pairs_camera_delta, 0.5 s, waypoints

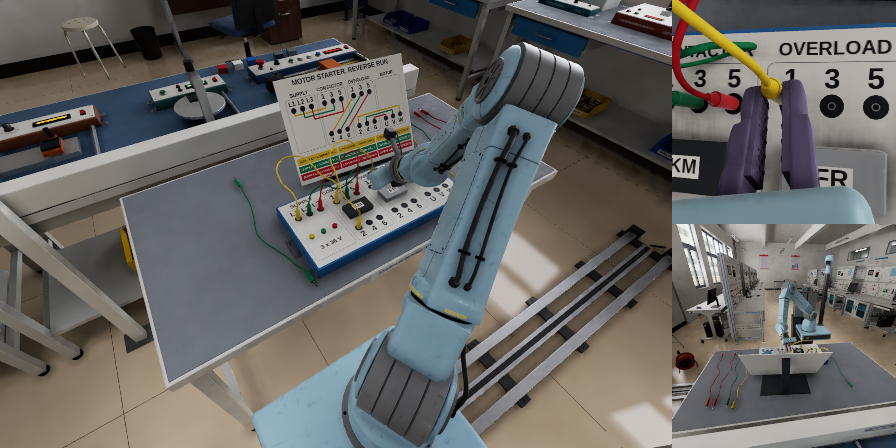R 112 -145 894, -53 -5 85, 74 -51 44, 10. Base. Head -32 49. Camera 1480, 0 -65 -76

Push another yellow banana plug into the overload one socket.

position x=+3 y=+6 z=+6 grip=-10
